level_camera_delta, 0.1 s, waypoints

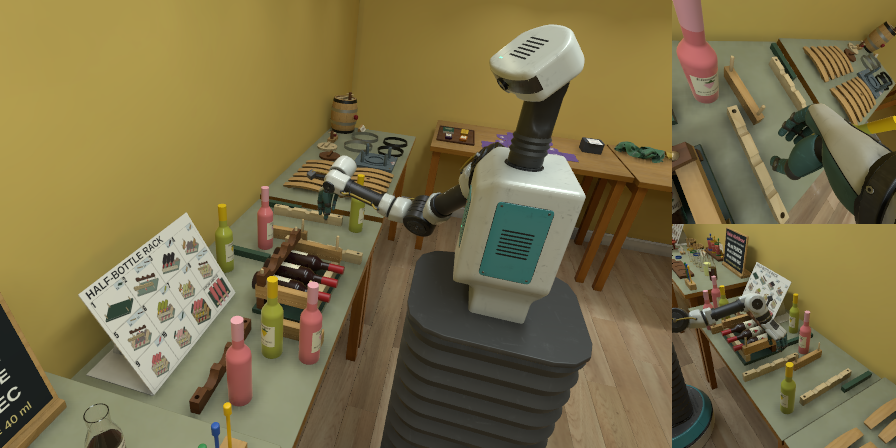R 11 740 1410, -4 99 -14, -29 12 95, 34, tips 15 22 124, 21 72 126, 4 71 125, -12 71 122, -27 73 109. Base. Camera 902, 4 48 87, 100 -7 0

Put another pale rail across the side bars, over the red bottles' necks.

R502535491500523495499t500500500m500501500r500500500l500499500 B500500500
